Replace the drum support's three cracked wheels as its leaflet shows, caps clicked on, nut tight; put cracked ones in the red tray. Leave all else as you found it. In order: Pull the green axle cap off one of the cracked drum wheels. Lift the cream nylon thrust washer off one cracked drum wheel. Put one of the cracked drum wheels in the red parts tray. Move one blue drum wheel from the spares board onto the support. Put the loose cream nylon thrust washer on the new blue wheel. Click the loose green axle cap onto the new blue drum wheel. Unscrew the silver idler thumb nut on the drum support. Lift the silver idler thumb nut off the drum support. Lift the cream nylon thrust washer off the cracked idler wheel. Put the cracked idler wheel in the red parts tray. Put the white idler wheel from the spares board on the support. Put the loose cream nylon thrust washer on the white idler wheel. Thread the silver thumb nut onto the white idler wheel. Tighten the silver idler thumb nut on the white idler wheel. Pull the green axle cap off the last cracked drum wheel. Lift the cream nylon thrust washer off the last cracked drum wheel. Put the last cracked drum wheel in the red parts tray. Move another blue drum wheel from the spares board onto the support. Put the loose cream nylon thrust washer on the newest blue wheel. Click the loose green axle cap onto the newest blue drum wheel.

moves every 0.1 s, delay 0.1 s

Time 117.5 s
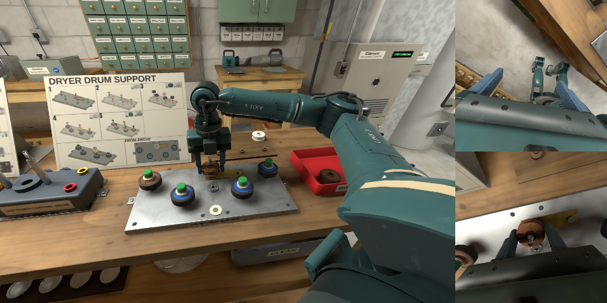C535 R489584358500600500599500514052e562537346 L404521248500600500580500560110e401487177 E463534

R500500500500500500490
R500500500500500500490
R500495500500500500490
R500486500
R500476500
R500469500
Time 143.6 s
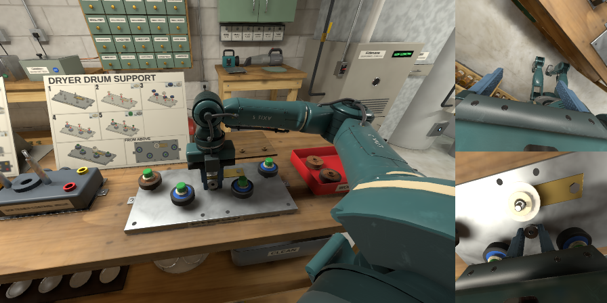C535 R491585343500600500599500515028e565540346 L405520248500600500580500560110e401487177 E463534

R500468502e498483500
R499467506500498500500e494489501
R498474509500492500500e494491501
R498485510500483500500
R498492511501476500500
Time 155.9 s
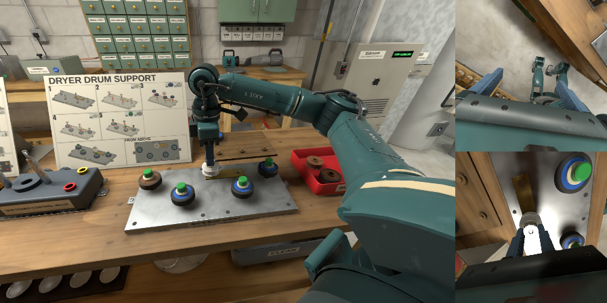C535 R488575358500600500504500400028e561537347 L405520248500600500580500560110e401487177 E463534

R502500501500552499500
R502500500500552499500
R502500500499553499500
R502500500499553499500e502496499
R502500500500553499500
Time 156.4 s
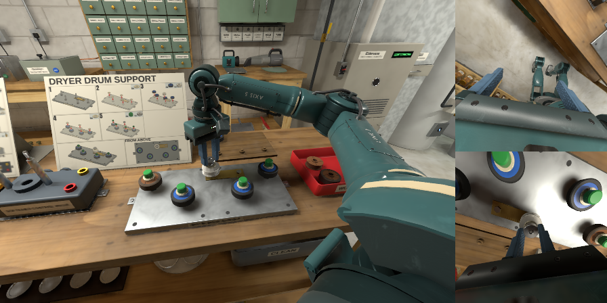C535 R488575358500600500418499442028e561537347 L404521248500600500580500560110e401487176 E463534

R502500500500552499500
R501500500499552499500
R501500500499552499500
R501500500500553499500
R501500500500552498500
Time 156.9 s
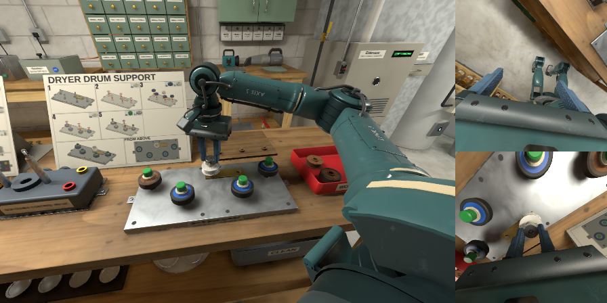C535 R489574358499600499407499536028e561535346 L405519248500600500580500560110e401487177 E463534

R501500500500552498500e499496500
R501500500500552499500
R500500500499544499500
R500500500499523499500
hold
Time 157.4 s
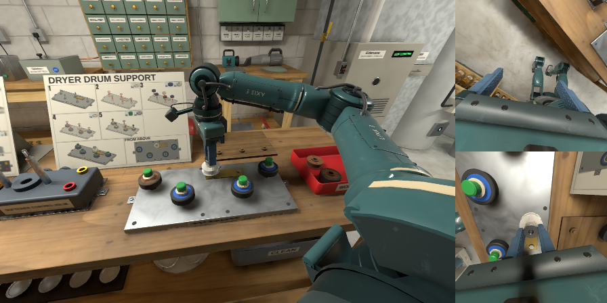C535 R489574358499600500469500595028e562534346 L404520248500600500580500560110e401487177 E463534

hold
R500500500499501500510
R500500500500501500509
hold
R500500500
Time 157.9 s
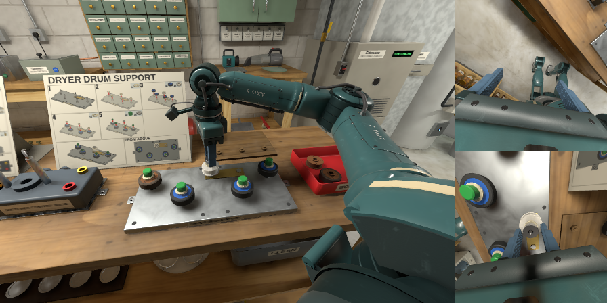C535 R489575358499600500471499596038e562534346 L404520248500600500580500560110e401487177 E463534

R500500500499498500500
R500500500499482500500
R500500500500461500500
R499500500500450500500e500499500
R500501500500448500500
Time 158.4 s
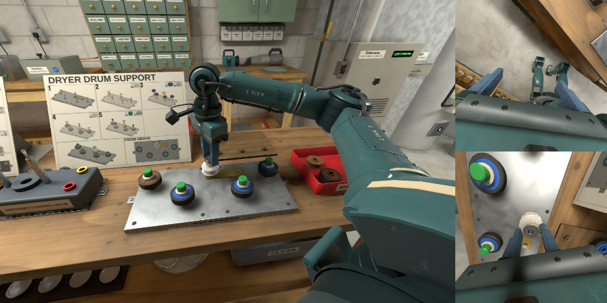C535 R489574358500600499437500578037e561534346 L405520248500600500580500560110e401487177 E463534

R500500500500449501500
R500500499500449501500
R500500500500448500500
R500500500500448500500
R500500500500448501500
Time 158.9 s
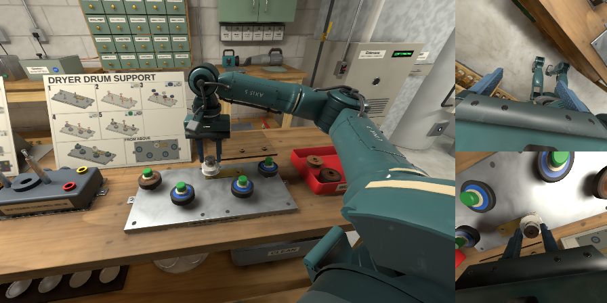C535 R489575358500600499401500490037e561535346 L405520248500600500580500560110e401487177 E463534

R500500500500448501500e500500500
R501500500500448500500
R500500500500448500500
R500500500499449501500
R500500500499449501500e499498500
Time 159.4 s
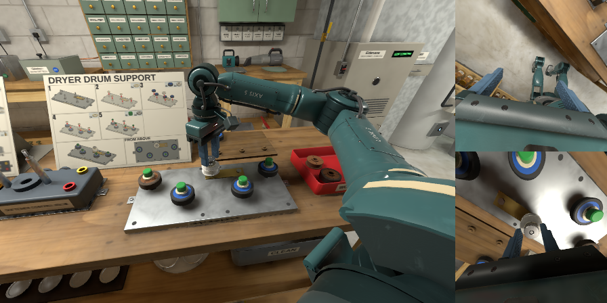C535 R489575358501600500454500411037e560536347 L405520248500600500580500560110e401487177 E463534

R500500500500448500500
R500500500500448500500
R500501500500448501500
R500500500500448501500
R500500500500449500500
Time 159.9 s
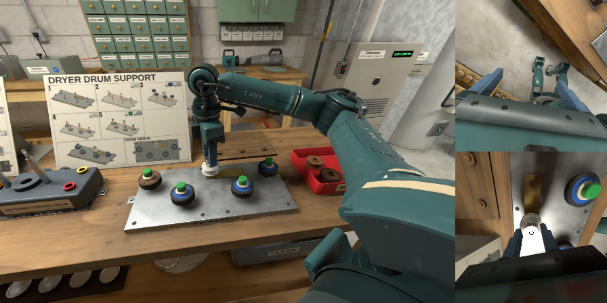C535 R489575358501600500549500413037e560536347 L405520248500600500580500560110e401487177 E463534

R500500500500449500500
R500500500499448501500
R500500500499448501500e500499500
R500500501500448500500
R500500500500449500500
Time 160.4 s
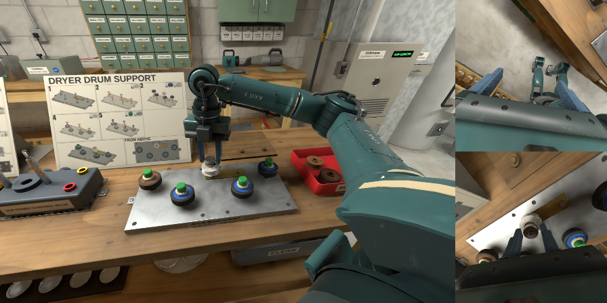C535 R489575358500600500600500492037e560538347 L405520248500600500580500560110e401487177 E463534

R500500500500448501500
R500500500500448501500
R500500500500448500500
R500500500500450500500
R500500500500466500500e501498500 Le500501500
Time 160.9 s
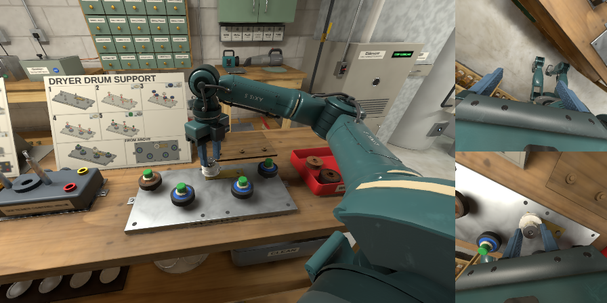C535 R489575358500600500561500579037e560539347 L404520248500600500580500560110e401487177 E463534

R500500500500487500500
hold
R500500500500500500500
hold
R500500500500500500463
hold
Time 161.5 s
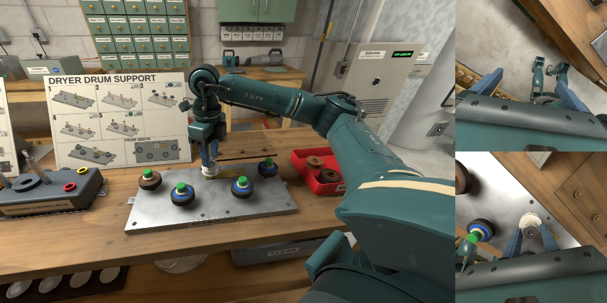C535 R489575358500600500544500590035e561538347 L404520248500600500580500560110e401487177 E463534

hold
hold
R500500501500502500500
R500500501500518500500
R500500501500538500500
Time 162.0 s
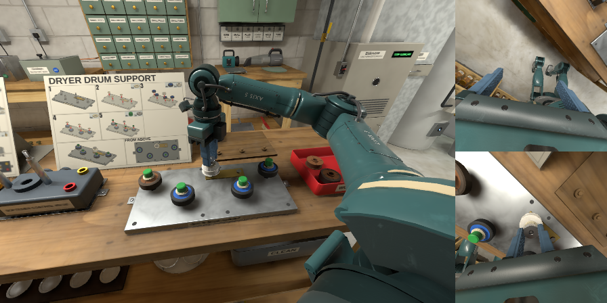C535 R489575358500600500548500588027e560538347 L405520248500600500580500560110e401487177 E463534

R501500501500550499500
R501500501500553499500
R501500501500553499500
R501500501500552499500e499497500
R501500501500552499500
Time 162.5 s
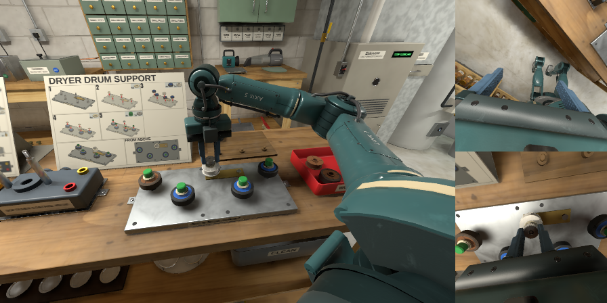C535 R489575358500600500599500515027e560538347 L405520248500600500580500560110e401487177 E463534

R501500501500553499500
R501500501500553498500
R501500501500553498500e499497500
R501500501500553498500
R501500501500553498500
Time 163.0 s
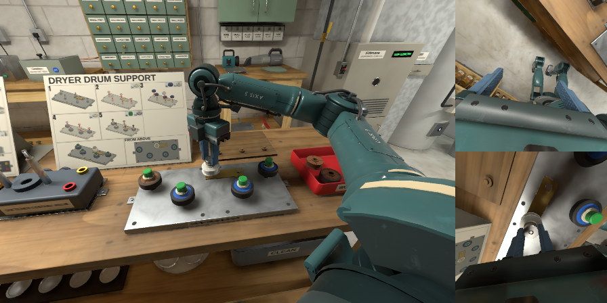C535 R488575358500600500567500425027e561537347 L404520248500600500580500560110e401487177 E463534

R501500501500552498500
R501500501500552498500
R501500500500553499500e500497500
R501500500500553499500
R501500500500552499500
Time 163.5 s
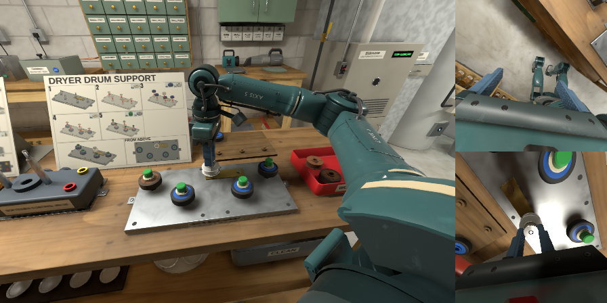C535 R489576358500600500474500403027e561537347 L405520248500600500580500560110e401487177 E463534

R501500500500552499500
R501500500499552499500e502495499
R501500500499552499500
R501500500500552499500
R501500500500552499500
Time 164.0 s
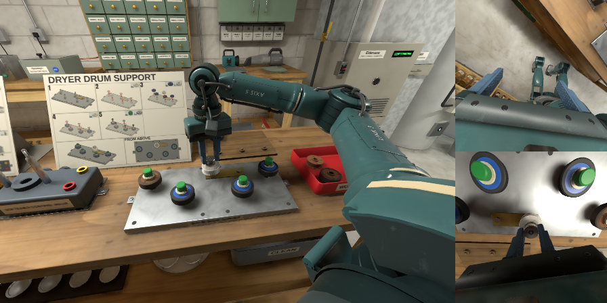C535 R489575358499600499405499469027e561534346 L405520248500600500580500560110e401487177 E463534

R501500500499552499500
R501500500500552499500
R501500500500551498500
R501500500499551498500
R501500500499552499500
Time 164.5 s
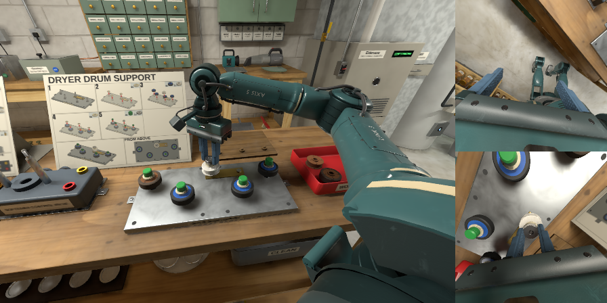C535 R489575358499600500421499562027e562534346 L405520248500600500580500560110e401487177 E463534

R501500500500551499500e499496500
R501500500500534499500
R500500500499513499500
hold
hold
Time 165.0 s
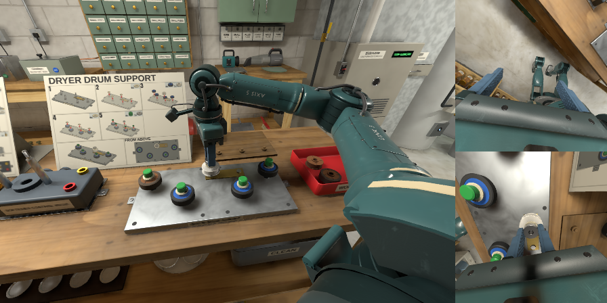C535 R489575358499600500471500596027e562534346 L404520248500600500580500560110e401487177 E463534

R501500500500500499510
hold
R500500500
hold
R500500500499492500500
R500500500499471501500
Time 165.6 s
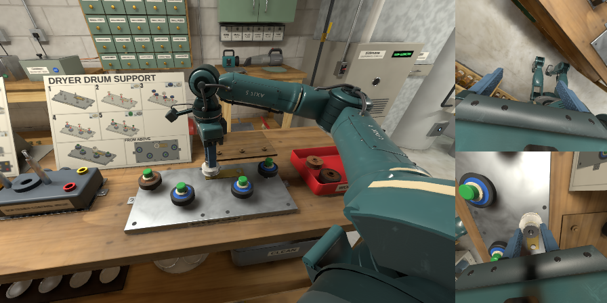C535 R489575358500600500471500596037e561534346 L404520248500600500580500560110e401487177 E463534

R500500500500455501500
R500500500500449501500
R500500500500448500500
R500500500500448500500e499498500
R500500500500448501500
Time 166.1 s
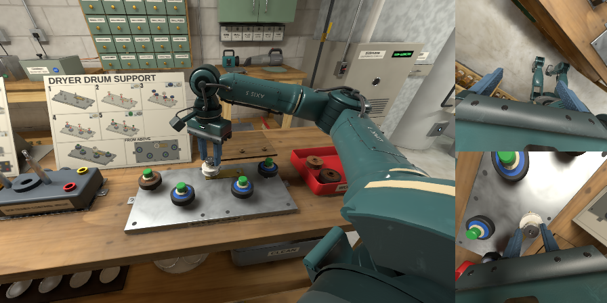C535 R489575358500600499412500547037e561535346 L404520248500600500580500560110e401487177 E463534

R500500500500449501500
R500500500500449500500
R500500500500448500500
R500500500500448501500
R500500500499448501500
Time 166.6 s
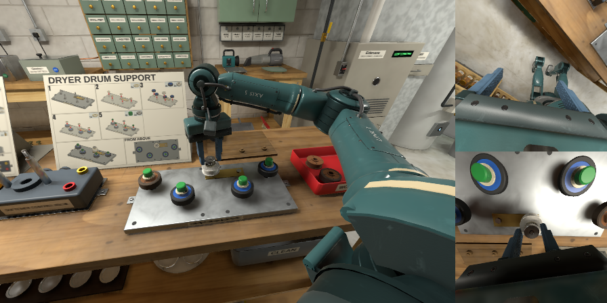C535 R489575358501600499412500453037e561535347 L405520248500600500580500560110e401487177 E463534

R500500500499448500500e500499500
R500500500500448500500
R500500500500448501500
R500500500500448501500
R501500500500449501500
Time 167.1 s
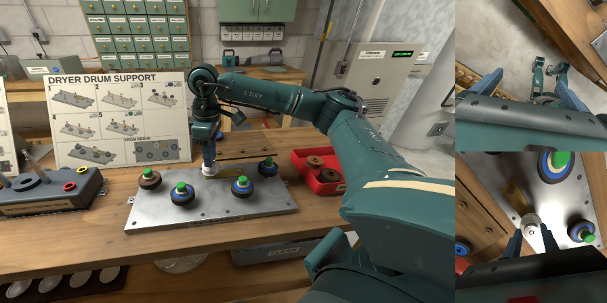C535 R489575358501600499492499400037e560536347 L405520248500600500580500560110e401487177 E463534

R500500500500448500500
R500500500500448500500e500500500
R500500500499448501500
R500500500499448501500
R500500501500449500500
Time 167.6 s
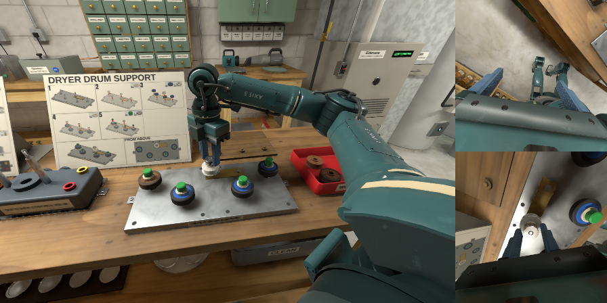C535 R489575358501600500578499438037e560537347 L404520248500600500580500560110e401487177 E463534

R500500500500449500500e499498500
R500500500500448501500
R500500500500448501500
R500500500500448500500
R499500500500448500500
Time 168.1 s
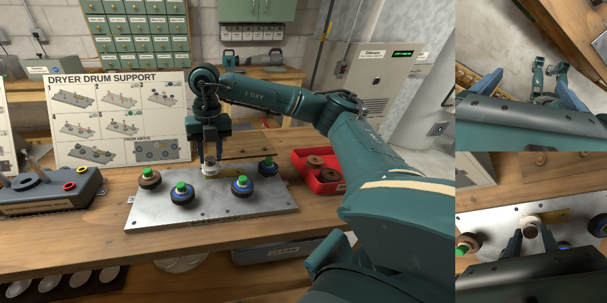C535 R489575358500600501595500531037e561537347 L405519248500600500580500560110e401487177 E463534

R500500500499448501500
R500500500499457500500
R500500500500477500500
hold
hold
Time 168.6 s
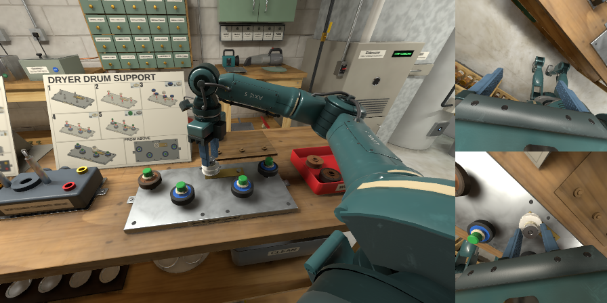C535 R489575358500600500544500590037e560538347 L405520248500600500580500560110e401487177 E463534

R500500500500500500463
hold
hold
hold
R500500501500502500500
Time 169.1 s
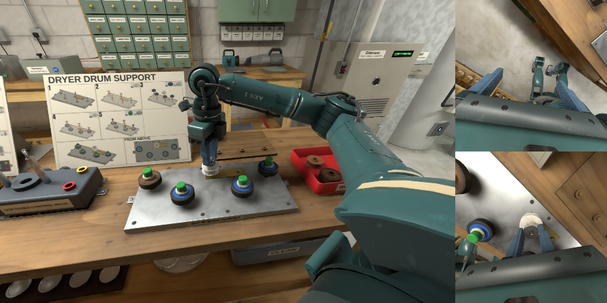C535 R489575358500600500543500590028e560538347 L405520248500600500580500560110e401487177 E463534

R500500501500518500500e500497500
R500500501501539500500
R501500501501550499500
R501500501500552499500
R501500501500552499500
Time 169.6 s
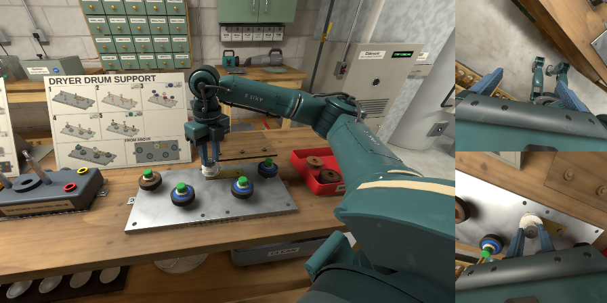C535 R489576358500600500580500560028e561538347 L404520248500600500580500560110e401487177 E463534

R501500501500553499500e499497500
R501500501500553499500
R501500501501553499500
R501500501500552498500
R501500501500553498500e499497500
